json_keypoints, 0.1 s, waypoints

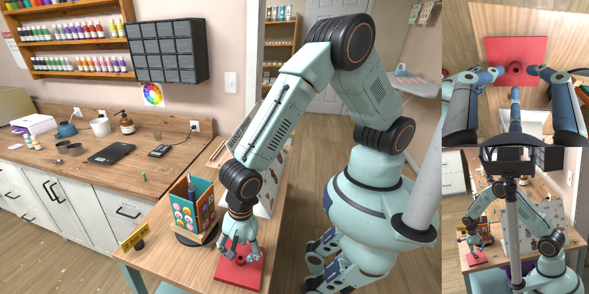R 340 372 66, 0 0 -100, 89 -45 0, 45, tips 0 -30 147, 27 15 147, -26 15 147. Base. Camera 239 721 603, 33 -81 -49, -93 -35 -5
{"arm": {"points": [340.4, 372.2, 186.3, 311.2, 386.2, 66.3, 369.1, 357.0, 66.3], "thumb": [0.0, -30.2, 146.6], "index": [26.5, 15.2, 146.8], "middle": [-26.3, 15.4, 146.8]}, "base": [0.0, 0.0, 0.000]}

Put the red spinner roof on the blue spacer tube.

{"arm": {"points": [340.9, 371.5, 165.5, 311.7, 385.6, 45.5, 369.6, 356.5, 45.5], "thumb": [0.0, -30.0, 146.5], "index": [26.6, 15.4, 146.7], "middle": [-26.3, 15.5, 146.7]}, "base": [-0.3, 0.4, 0.000]}
